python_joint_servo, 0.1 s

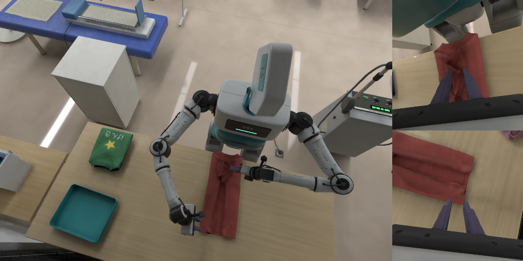R joints 78 28 -81 65 -82 76 -68, 581 -113 866, 0 38 -92, 98 18 7, 30. L joints 84 42 -108 131 -89 47 -100, 240 15 851, -24 -50 -83, -3 86 -51, 31. Torso joints 348. Base. Camera 680 -133 2100, -45 -9 -89, -25 97 2
right.servo_j([1.362, 0.496, -1.413, 1.136, -1.438, 1.320, -1.182])
right.gripper.move(0.030)
left.servo_j([1.470, 0.734, -1.885, 2.281, -1.560, 0.813, -1.742])
left.gripper.move(0.031)
torso.move(0.348)
base.move(0.000, 0.000, 0.000)

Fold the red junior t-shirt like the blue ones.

right.servo_j([1.361, 0.497, -1.413, 1.136, -1.437, 1.319, -1.183])
left.servo_j([1.535, 0.560, -1.866, 2.223, -1.528, 0.941, -1.624])
left.gripper.move(0.034)
